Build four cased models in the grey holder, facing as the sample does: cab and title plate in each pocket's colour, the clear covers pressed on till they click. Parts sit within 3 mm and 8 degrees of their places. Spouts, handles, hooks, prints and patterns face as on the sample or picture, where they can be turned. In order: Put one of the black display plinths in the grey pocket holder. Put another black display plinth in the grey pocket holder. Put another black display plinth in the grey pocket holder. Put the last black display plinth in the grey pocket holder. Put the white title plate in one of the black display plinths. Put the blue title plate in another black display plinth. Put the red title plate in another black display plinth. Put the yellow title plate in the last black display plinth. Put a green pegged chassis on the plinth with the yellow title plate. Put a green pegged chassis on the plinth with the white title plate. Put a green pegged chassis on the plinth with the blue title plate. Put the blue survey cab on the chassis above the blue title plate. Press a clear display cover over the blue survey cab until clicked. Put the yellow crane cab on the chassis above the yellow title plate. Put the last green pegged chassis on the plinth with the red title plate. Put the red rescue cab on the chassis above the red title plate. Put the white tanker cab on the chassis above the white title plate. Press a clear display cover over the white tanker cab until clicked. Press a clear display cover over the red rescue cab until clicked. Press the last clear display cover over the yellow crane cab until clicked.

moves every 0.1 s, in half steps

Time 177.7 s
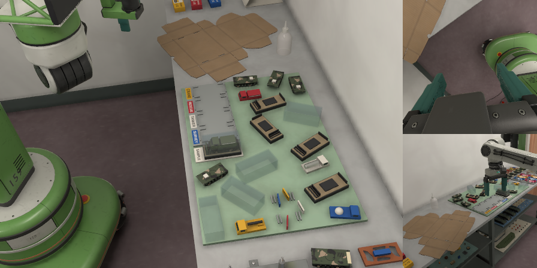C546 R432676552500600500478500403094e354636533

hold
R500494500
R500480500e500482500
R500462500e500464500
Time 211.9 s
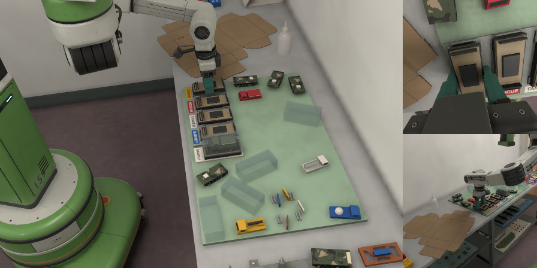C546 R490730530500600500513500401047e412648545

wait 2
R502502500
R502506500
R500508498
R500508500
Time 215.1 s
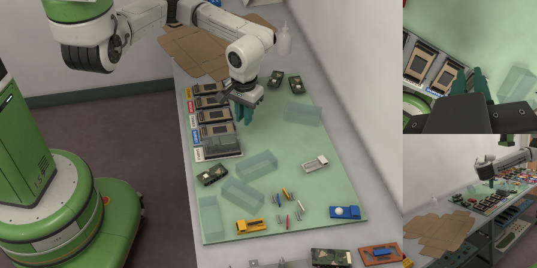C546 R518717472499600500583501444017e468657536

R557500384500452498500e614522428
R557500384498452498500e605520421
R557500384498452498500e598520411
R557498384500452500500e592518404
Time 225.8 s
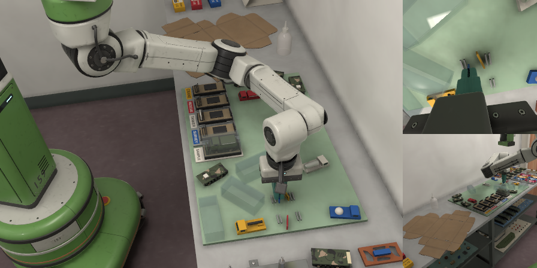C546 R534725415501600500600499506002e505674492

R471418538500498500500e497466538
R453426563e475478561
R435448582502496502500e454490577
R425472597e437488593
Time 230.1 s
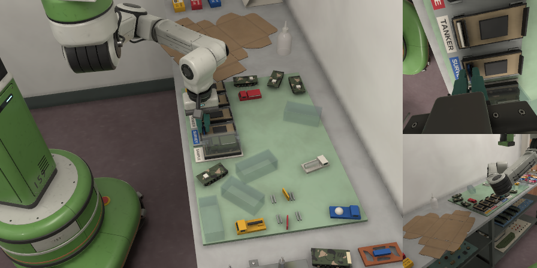C546 R486726477500600500599500514014e433668541

hold
hold
R500492500
R500478500
R503462492502502500500
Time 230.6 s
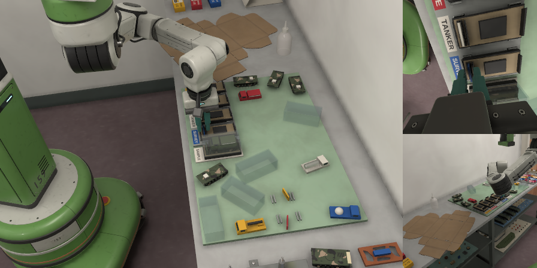C546 R486724477500600500599500514014e434667541

R514450480
R525454462500504502500
R541474438500506502500
R555492418500508500503e633516460
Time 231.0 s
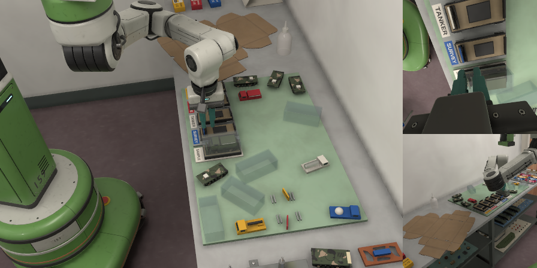C546 R492715469499600500599501511014e450667539

R563498405500510500500e641514445
R566500400500510500500e635516432
R567500396500510498500e627512420
R568500398500510498500e616504414
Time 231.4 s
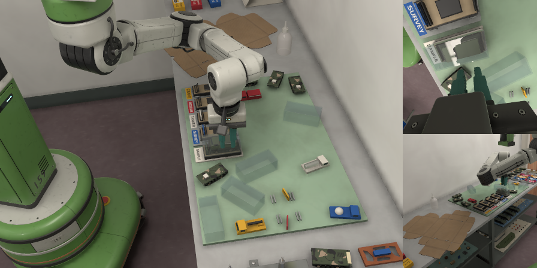C546 R506715448499600501600501503017e480670524

R568500398498510500500e602500412
R568500398498510500500e591496408
R568500398498510498500e581492406
R568500398500510498500e574488403
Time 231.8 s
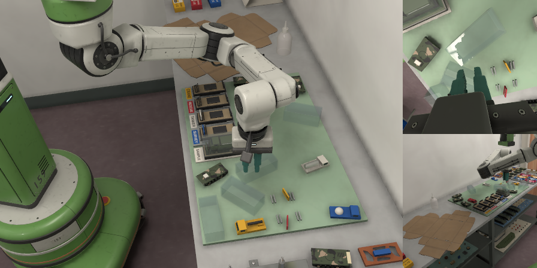C546 R520715425499600501600501496017e500669504

R568502398500510498500e566486402
R568514402498510498500e553490406
R562538413498508498500e535502415
R548554431498506498500e520510428
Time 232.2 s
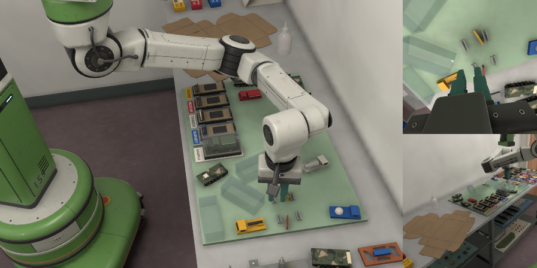C546 R534719404499600501599501489017e512667483

R534552455498504498500
R521538475500504498500
R510518492
hold
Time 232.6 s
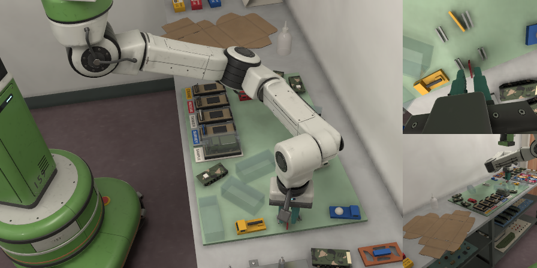C546 R539727397500600501599501486017e513670475

R502500502498500500500
hold
hold
R500506500
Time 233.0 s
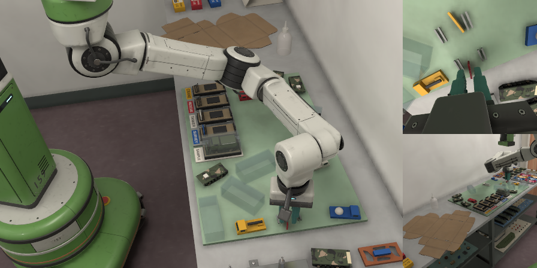C546 R539728397500600501599501486017e513670476

R500512500
R500514500498500498500
R500512500498500498483
R500508500
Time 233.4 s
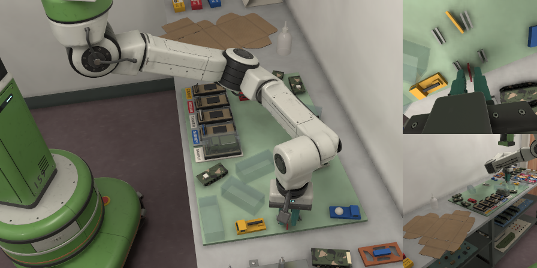C546 R539730397501600500599499486017e512672476

R500504500
hold
hold
hold
hold
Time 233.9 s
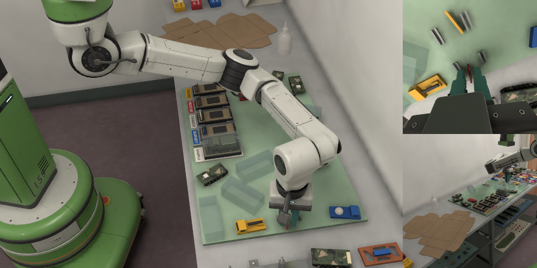C546 R539731397501600500599499486017e512672476

hold
hold
hold
hold
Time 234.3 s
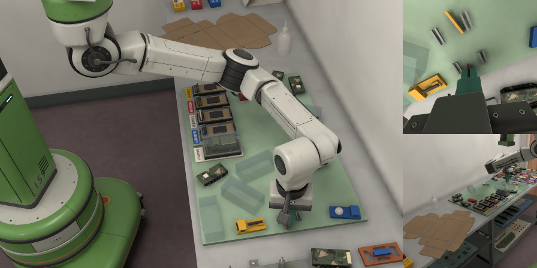C546 R539731397501600500599499486002e512672476

R500482502
R497460506
R491434519500498500500e508468522
R481422537
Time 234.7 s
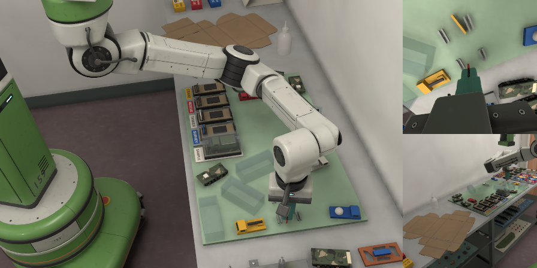C546 R538723399501600500599499487002e513668478

R466432565502496502500
R454456590502492502500
R447478605500492502500e450504601
R442494612500492500500e437506607
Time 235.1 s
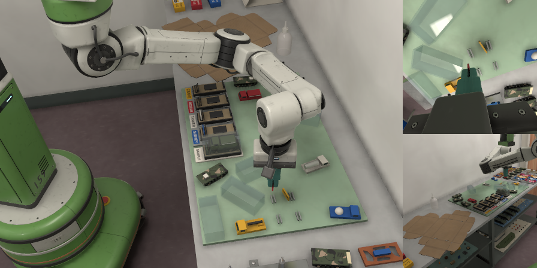C546 R529712417501600499600499491002e507666496

R442502614502492500500e427506605
R440502613502492502500
R440500613502492502500
R442502614500492502500
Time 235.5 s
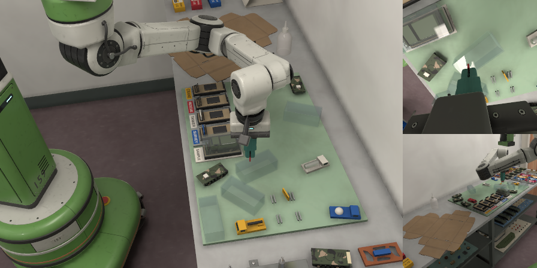C546 R517712441501600500600499497002e489668518

R442502616500492502500e381496589
R442500616502492502500e376486582
R442500614502492502500e368484571
R442500612500492502500e356484558
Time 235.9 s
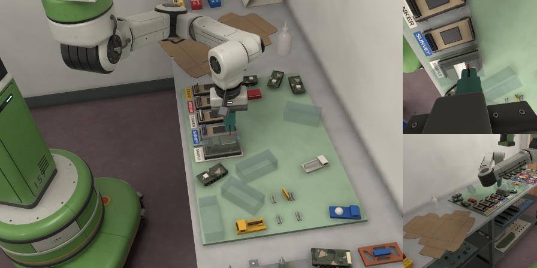C546 R505713466500600500600500503002e462666536

R442500614500492500500e350478545
R442500614502492500500e348474535
R442500614502492500500e351474519
R442500612500492502500e359472504
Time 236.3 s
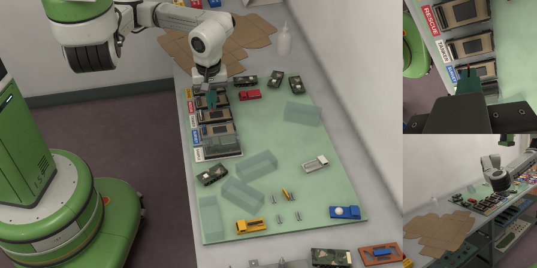C546 R492713491500600500600500509002e429661543

R448500601500494502500
R456504588500494500500
R469522562
R479542537502498500500
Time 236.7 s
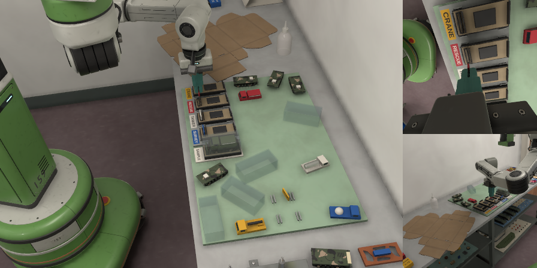C546 R483715509500600499599500513002e406658541

R491548517
R497540506
R502524500
hold
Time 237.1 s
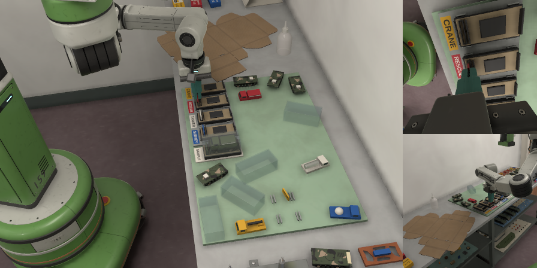C546 R482723512500600500599500514002e404662539

R500500498
hold
hold
R500504500
R502508500498498500500
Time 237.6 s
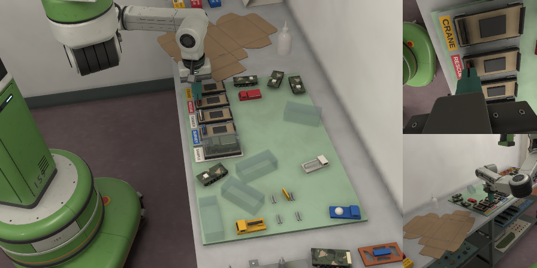C546 R482724511500600500599500514002e404663539

R502510500
R500508500
R500508500
R500508500e502496500
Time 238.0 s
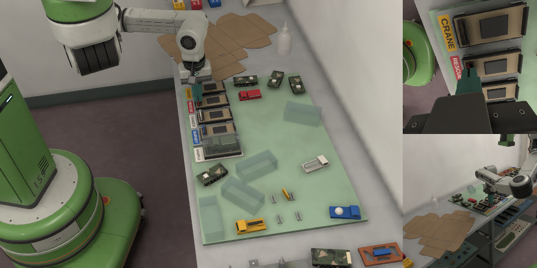C546 R482726511500600499599500514002e404664538

hold
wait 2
R500500500500500500512
hold
hold
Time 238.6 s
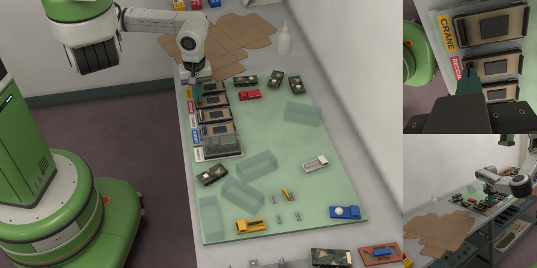C546 R482726511500600500599500515004e404663539

hold
hold
hold
R500490498
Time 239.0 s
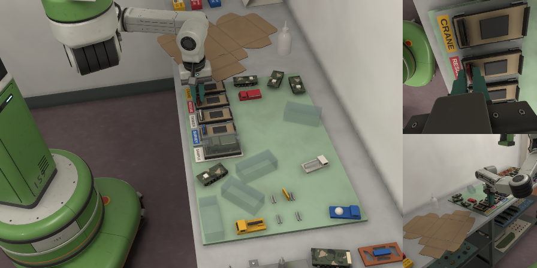C546 R482726512500600500599500515014e404663539

R500474498
R506462491
R514458478500498500500
R528466456500496500503
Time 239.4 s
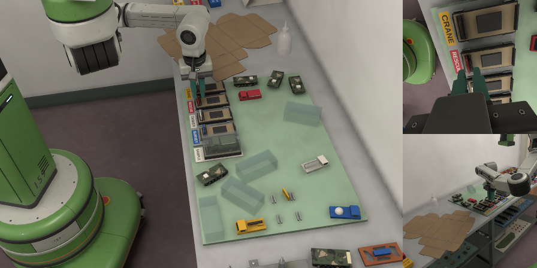C546 R483719509500600500599500515014e407661540

R544484431500496500500
R558496413500494500500
R564500401500494500500e632528500
R564500397500494500500e642526490
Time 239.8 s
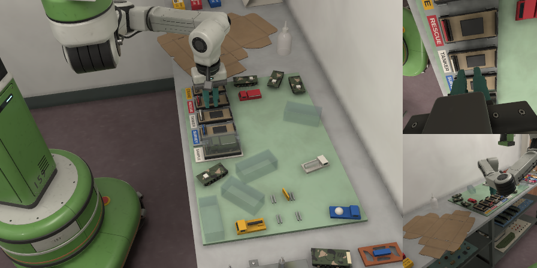C546 R495717492500600500598500519017e429666542

R567500396500492500500e642528478
R567500396500492498500
R567500396500494498500
R567500396500494500500
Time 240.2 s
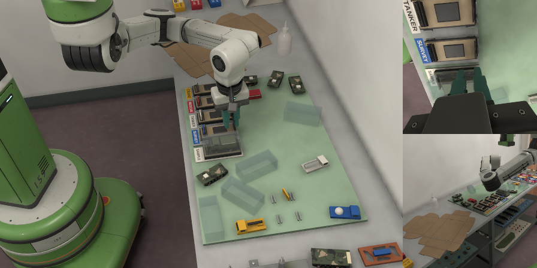C546 R509717469500600500597500524017e460672534

R567500396500492500500e623512434
R565500395500492498500e614506428
R564498397500494498500e605502421
R567498396500494500500e598500415
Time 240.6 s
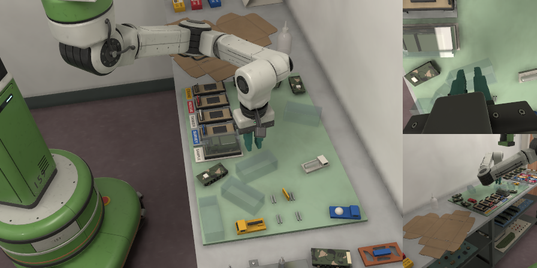C546 R523717446500600501596500529017e485673518

R569500396498494498500e588496412
R563514403498494498500e571498415
R557534414500494498500
R546544433500496498500
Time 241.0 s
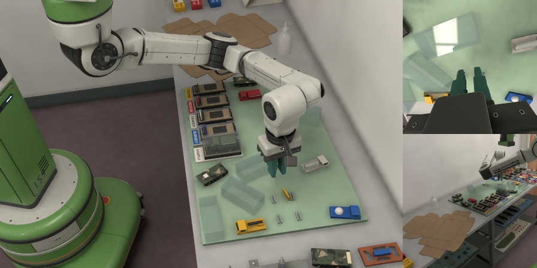C546 R536721425499600501594500534017e502674499

R530544456
R516532476498498498500
hold
R502502500
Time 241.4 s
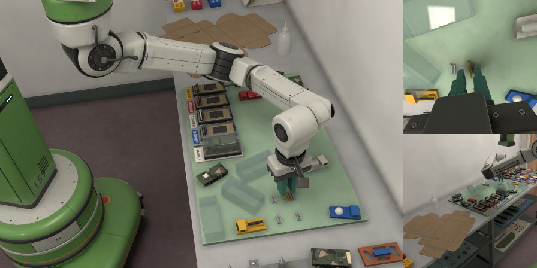C546 R540727419500600501593500536017e504676492

hold
hold
hold
R500506500
R500512500500500502500
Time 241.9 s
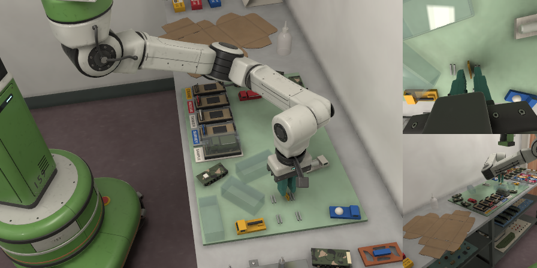C546 R541728419501600500593499535017e504676492

R500516500
R498514500500502500483
R498508500
R500504500
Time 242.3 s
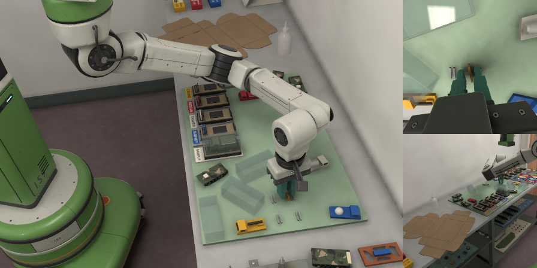C546 R540731419500600500594500535017e503678492

hold
hold
hold
hold
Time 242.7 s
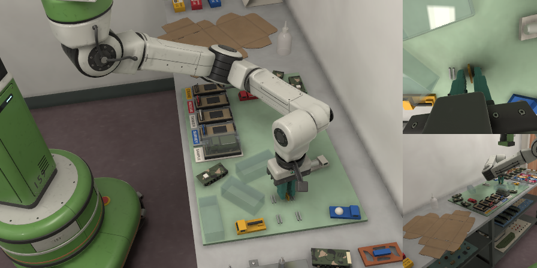C546 R540731419500600500594500535015e503678492

hold
hold
hold
hold
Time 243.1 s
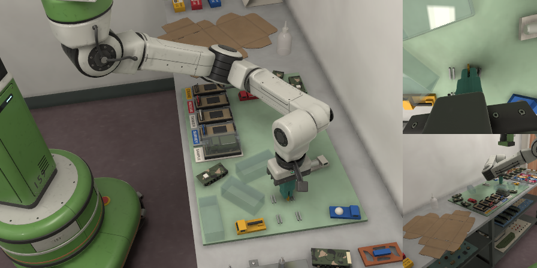C546 R540731419500600500594500535002e503678492

R500482502e505488505
R497460504e508478510
R491436519e504472521
R477422537e496470538
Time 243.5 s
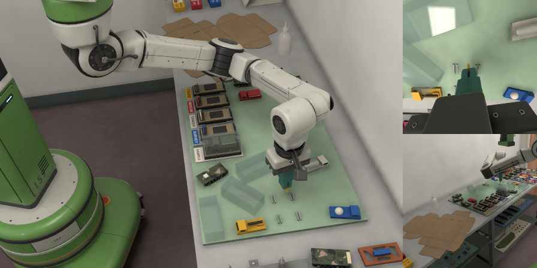C546 R539721422500600500594500535002e504674494

R465432563500504500500e476478559
R453456583500506502500e454490577
R442480600500506502500e432500588
R437494607500506502500e415504591
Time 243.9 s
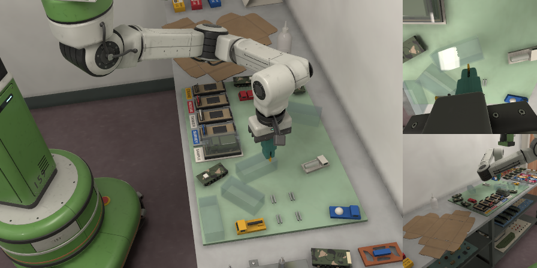C546 R529713440500600500595500531002e495671510

R437500609500506500500e404492595
R438502611502506500500e403468595
R436500611502506502500e394468587
R436500611500506502500e380480575
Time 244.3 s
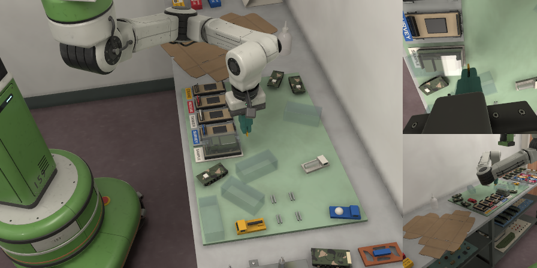C546 R515713464500600500596500527002e473667530

R437500609500506502500e371484563
R439500609500506502500e368482550
R439500609500506500500e361480539
R439500609500506500500e363476527
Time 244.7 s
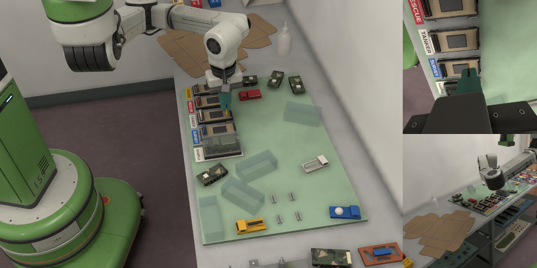C546 R502713488501600499597500522002e444664542

R439500609502506500500
R439500609502506500500
R438498611500506502500
R439498607500506502500
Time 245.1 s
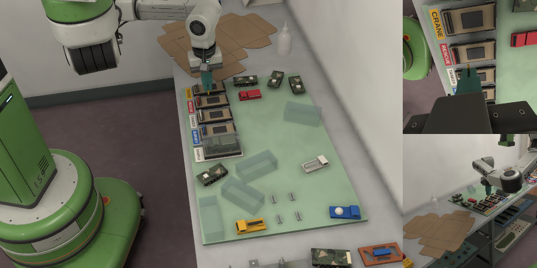C546 R489713512500600499598500518002e415659543

R445500598500506500500e405472484
R453504583502506500500
R467524559502504500500
R480544535500502500500
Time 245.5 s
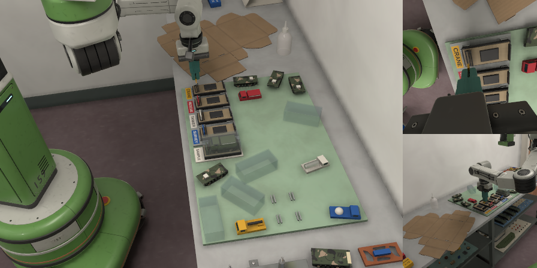C546 R480716527500600500599500514002e399655539

R491548515
R497540504
R500524500
hold
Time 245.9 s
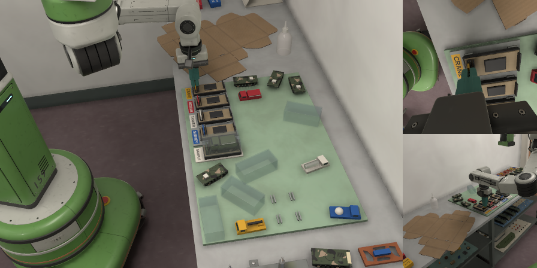C546 R479724529500600500599500514002e397660537

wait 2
R502502500
R502508500502502500500
R502510500
R502508498
